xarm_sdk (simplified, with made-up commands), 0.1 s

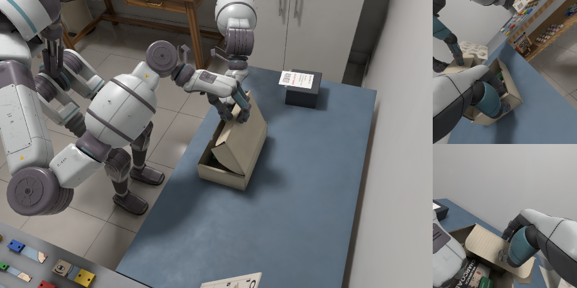R 708 -111 199, 36 1 -93, 93 2 36, 23, tips 22 37 152, 30 80 153, 6 81 153. L 653 -2 52, 19 -7 -98, -3 100 -7, 3, tips 21 -46 153, 30 -69 154, 5 -70 154. Base. Camera 973 -712 881, -31 55 -78, 91 40 -8
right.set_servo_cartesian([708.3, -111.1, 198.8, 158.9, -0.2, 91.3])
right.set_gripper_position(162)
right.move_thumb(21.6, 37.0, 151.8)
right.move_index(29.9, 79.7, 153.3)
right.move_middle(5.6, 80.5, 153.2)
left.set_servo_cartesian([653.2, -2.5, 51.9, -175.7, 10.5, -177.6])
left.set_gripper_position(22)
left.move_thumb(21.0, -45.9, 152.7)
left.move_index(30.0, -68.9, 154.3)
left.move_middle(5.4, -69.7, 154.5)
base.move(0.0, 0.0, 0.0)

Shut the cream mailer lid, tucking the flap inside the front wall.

right.set_servo_cartesian([725.0, -111.8, 198.7, 164.1, -0.3, 90.9])
right.set_gripper_position(38)
right.move_thumb(22.8, 45.8, 150.0)
right.move_index(29.9, 75.3, 152.5)
right.move_middle(5.6, 78.0, 152.9)
left.set_servo_cartesian([653.4, -1.0, 39.0, -176.1, 10.0, -177.6])
left.set_gripper_position(0)
left.move_thumb(25.5, -77.7, 139.2)
left.move_index(29.0, -48.7, 145.5)
left.move_middle(6.5, -58.3, 149.4)
base.move(0.1, 0.0, 0.0)
